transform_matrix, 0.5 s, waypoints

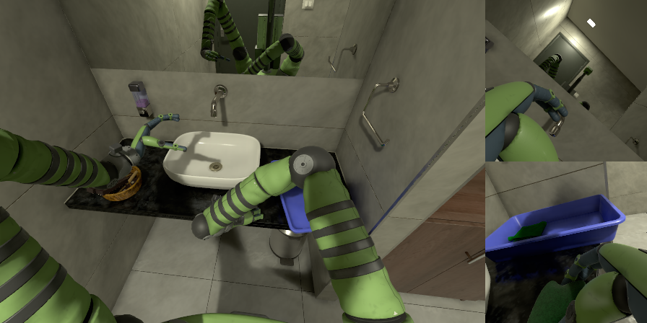R 544 57 819, 71 -1 -70, 0 -100 1, 69, tips 16 -1 145, 23 83 144, 7 82 144. L 597 282 1155, 48 -87 -12, -86 -43 -29, 118, tips 15 27 141, 23 -110 144, 6 -110 144. Camera 55 11 1546, 73 8 -68, 11 -99 0
right matrix: 0.705 -0.004 0.710 0.544 0.001 -1.000 -0.007 0.057 0.710 0.006 -0.705 0.819; gripper: 0.069; thumb: 0.016 -0.001 0.145; index: 0.023 0.083 0.144; middle: 0.007 0.082 0.144
left matrix: -0.198 -0.856 0.477 0.597 -0.236 -0.430 -0.871 0.282 0.951 -0.285 -0.116 1.155; gripper: 0.118; thumb: 0.015 0.027 0.141; index: 0.023 -0.110 0.144; middle: 0.006 -0.110 0.144

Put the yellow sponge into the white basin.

right matrix: 0.707 -0.003 0.707 0.540 0.000 -1.000 -0.004 0.032 0.707 0.003 -0.707 0.817; gripper: 0.054; thumb: 0.015 0.002 0.145; index: 0.023 0.078 0.144; middle: 0.006 0.077 0.144
left matrix: -0.199 -0.856 0.477 0.597 -0.237 -0.430 -0.871 0.283 0.951 -0.287 -0.117 1.155
